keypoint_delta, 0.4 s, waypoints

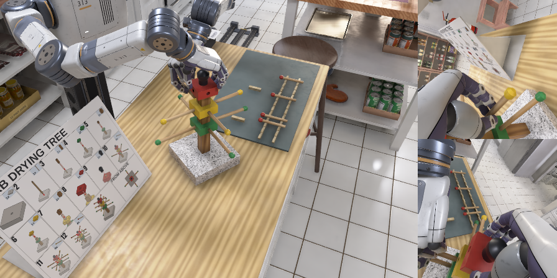R -15 586 810, -5 99 12, 92 0 40, 54, tips 15 13 124, 20 81 125, 4 82 125, -12 83 121, -28 77 109. L -60 661 884, 22 91 -35, 85 0 53, 3, tips 15 -38 124, 24 -55 126, 6 -57 125, -10 -42 56, -22 -41 51. Base. Camera 882, 0 70 71, 100 -1 0

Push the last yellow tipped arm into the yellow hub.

R501507498513499508486500495t503535492i500480497m500489498r500496499l500500500 L506501490497499497505499502t504476489i497513494m499512494r500500500l500500500 B500500500
